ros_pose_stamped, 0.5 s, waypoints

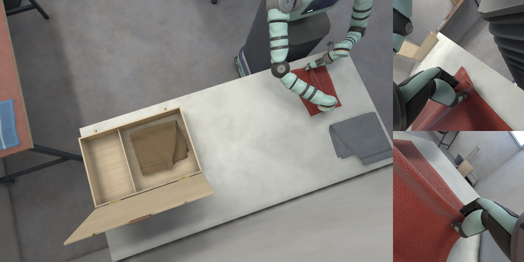R 561 -35 830, 0 0 -100, -3 100 0, 1, tips 15 37 101, 18 52 105, 3 50 105. L 326 -40 831, 0 0 -100, -3 100 0, 0, tips 15 -33 103, 18 -47 106, 5 -44 103. Base. Camera 753 -885 2243, -19 7 -98, 31 95 1
right_pose: {position: {x: 0.5611, y: -0.0353, z: 0.8300}, orientation: {x: -0.013, y: 1.000, z: -0.002, w: 0.000}}
right_gripper: {position: 0.0009}
right_thumb: {thumb_x: 0.0153, thumb_y: 0.0371, thumb_z: 0.1010}
right_index: {index_x: 0.0182, index_y: 0.0516, index_z: 0.1054}
right_middle: {middle_x: 0.0027, middle_y: 0.0497, middle_z: 0.1047}
left_pose: {position: {x: 0.3260, y: -0.0405, z: 0.8312}, orientation: {x: -0.015, y: 1.000, z: -0.001, w: 0.001}}
left_gripper: {position: 0.0000}
left_thumb: {thumb_x: 0.0146, thumb_y: -0.0334, thumb_z: 0.1026}
left_index: {index_x: 0.0176, index_y: -0.0466, index_z: 0.1057}
left_middle: {middle_x: 0.0054, middle_y: -0.0436, middle_z: 0.1033}
base: {forward: 0.0000, left: 0.0000, turn_left: 0.000}

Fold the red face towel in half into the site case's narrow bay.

right_pose: {position: {x: 0.5621, y: -0.0352, z: 0.9042}, orientation: {x: -0.012, y: 1.000, z: -0.001, w: 0.011}}
right_gripper: {position: 0.0005}
right_thumb: {thumb_x: 0.0186, thumb_y: 0.0673, thumb_z: 0.0822}
right_index: {index_x: 0.0162, index_y: 0.0237, index_z: 0.0905}
right_middle: {middle_x: 0.0038, middle_y: 0.0358, middle_z: 0.0979}
left_pose: {position: {x: 0.3271, y: -0.0397, z: 0.9053}, orientation: {x: -0.015, y: 1.000, z: -0.001, w: 0.001}}
left_thumb: {thumb_x: 0.0189, thumb_y: -0.0681, thumb_z: 0.0808}
left_index: {index_x: 0.0155, index_y: -0.0175, index_z: 0.0885}
left_middle: {middle_x: 0.0045, middle_y: -0.0337, middle_z: 0.0978}
base: {forward: 0.0000, left: 0.0001, turn_left: 0.000}
